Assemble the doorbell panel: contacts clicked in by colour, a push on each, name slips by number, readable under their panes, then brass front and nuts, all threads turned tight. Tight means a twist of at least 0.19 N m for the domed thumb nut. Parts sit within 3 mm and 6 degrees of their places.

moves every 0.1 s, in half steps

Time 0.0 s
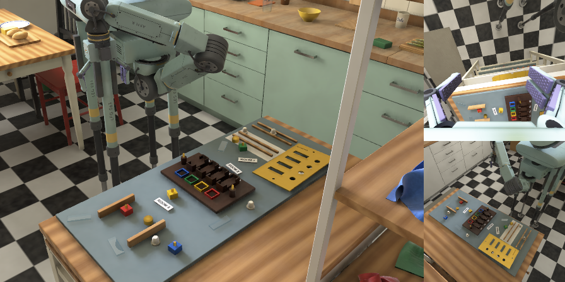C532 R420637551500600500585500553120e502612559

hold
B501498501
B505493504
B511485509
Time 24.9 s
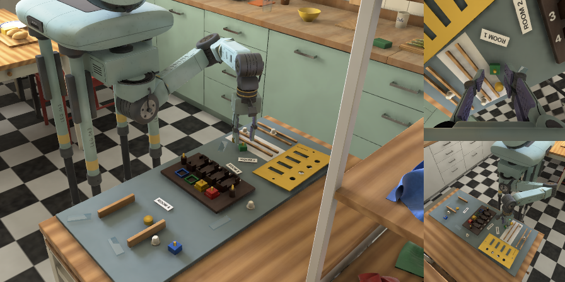C532 R530677544500600500401500483040e503633628

R498524502
R498528502
R498526502
R500518500
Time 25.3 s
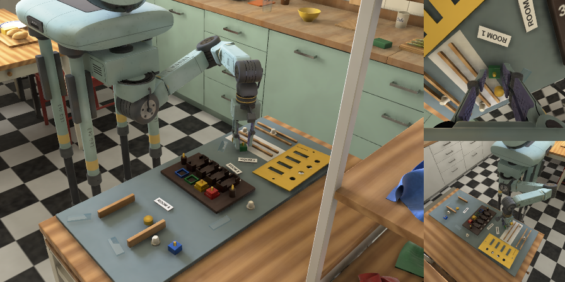C532 R529682544500600500401500483032e503636629

R500510500
hold
R500500500
R500498500500500500481
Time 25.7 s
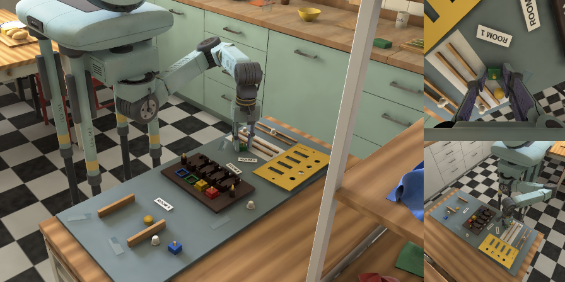C532 R529683544500600500401500483032e503636629

hold
R500500500
hold
hold
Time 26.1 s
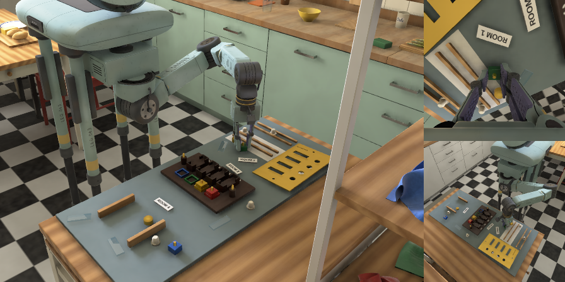C532 R529683544500600500401500483024e503636629

hold
hold
hold
R500488500
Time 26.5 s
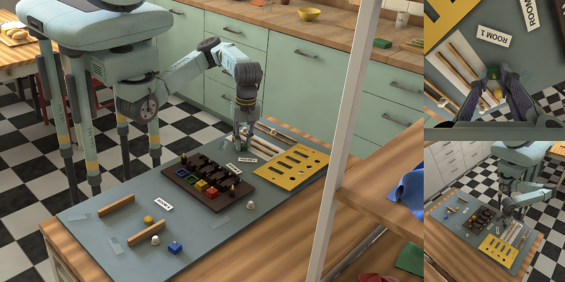C532 R529683544500600500401500483023e503636629

R500472498
R494450493500504500500
R486436483500510500500
R469438464500522500500
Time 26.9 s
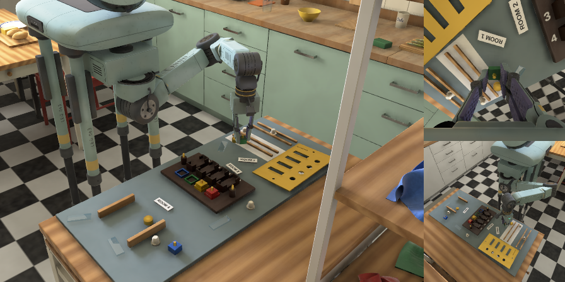C532 R528674542500600500401500486023e503632627

R450446441500534500500
R434468422500546500500
R420486407500556500500
R411496395500562502500
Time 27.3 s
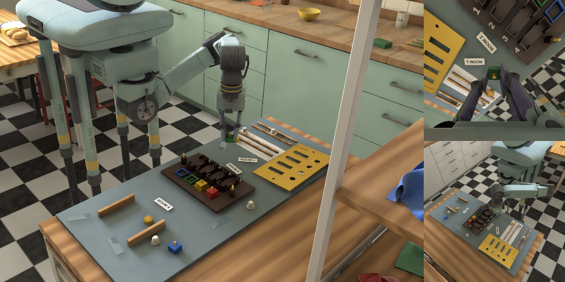C532 R515666527501600500402500518023e510627614

R408500389500564502500
R411506395498562502500
R418512406498558500500
R433522421498548500500e522496405
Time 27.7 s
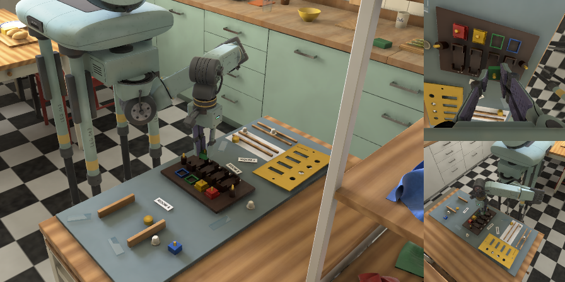C532 R496667505500600501420500560023e520624589

R450530439498534502500
R472534465498520502500
R488536482498510500500
R497528495
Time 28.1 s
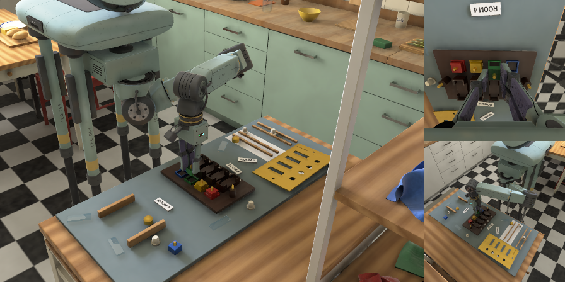C532 R489674496500600501432500573023e522625578

R500518498
R500508500
hold
hold
hold
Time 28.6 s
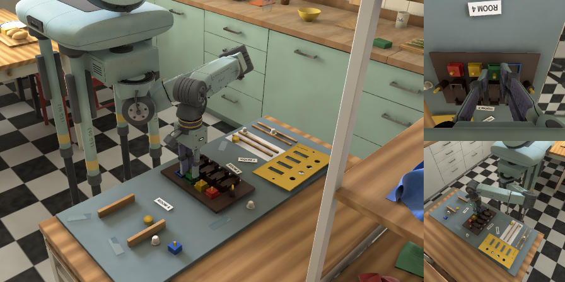C532 R489676496500600500432500573023e523626578

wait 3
R500502500
R500504502
R500508502
R500512500500502500500
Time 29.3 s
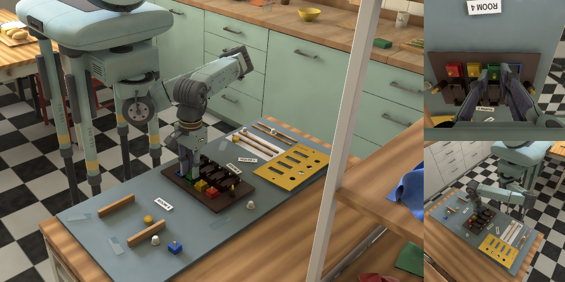C532 R489677496500600500432500573023e523627578

R500514500
R500512500
R500510500
hold
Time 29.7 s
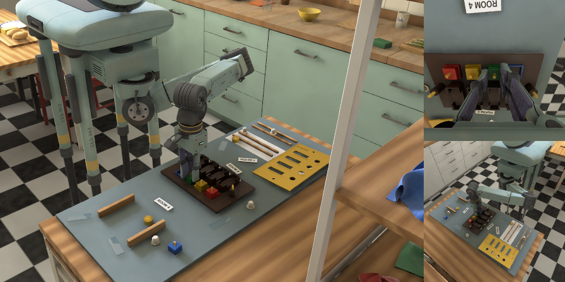C532 R489679496500600500432500574023e523628578

R500502500
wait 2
R500508500
R500512500
R500516500
R500520500
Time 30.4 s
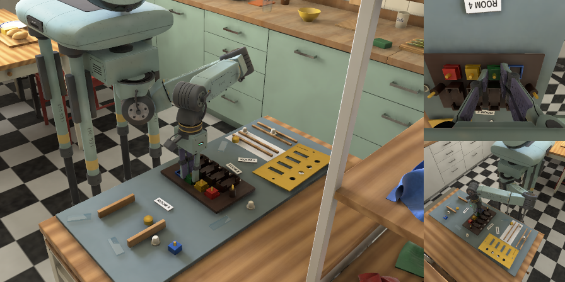C532 R489680496500600500432500574023e524628578

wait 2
R500514500
R500510500500500502510
R500506500500500500508
R500504500
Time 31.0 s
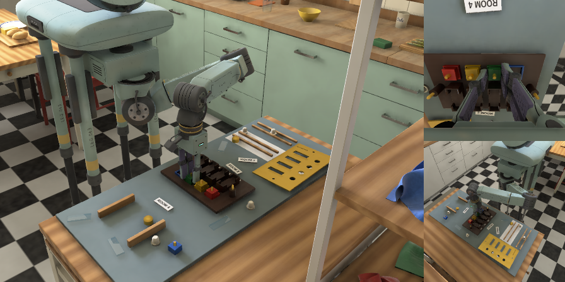C532 R489680496500600500432500574031e524628578

R500500500
hold
hold
hold
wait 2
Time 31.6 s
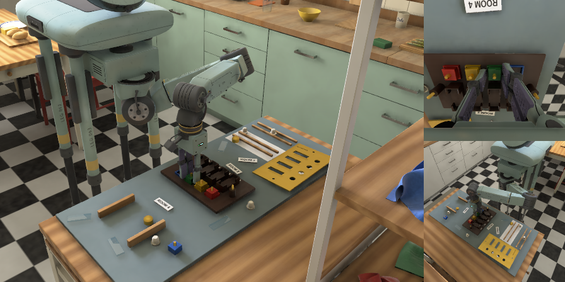C532 R489680496500600500432500574031e524628578

R500490500
R500480500
R499466494
R497458486500498502509
